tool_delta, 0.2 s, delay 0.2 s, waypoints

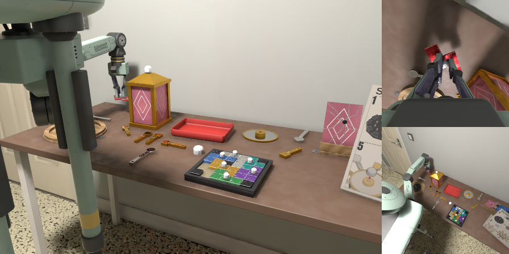R -337 353 1449, 0 100 1, 100 0 -6, 12. Base. Camera 451, 0 34 94, 100 1 0

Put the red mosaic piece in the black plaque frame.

R409515349500499518488 B500500500
